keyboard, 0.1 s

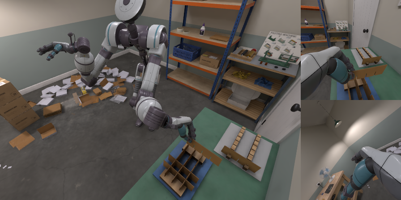R -703 351 853, -65 22 -73, -75 -7 65, 119, tips 21 -14 152, 30 130 154, 6 130 155. L 194 621 384, 44 83 -34, -67 5 -74, 0, tips 22 -47 152, 31 -65 154, 6 -67 154. Base. Camera 793, -2 67 74, 100 3 0

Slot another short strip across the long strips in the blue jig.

L> a20 f1 s2
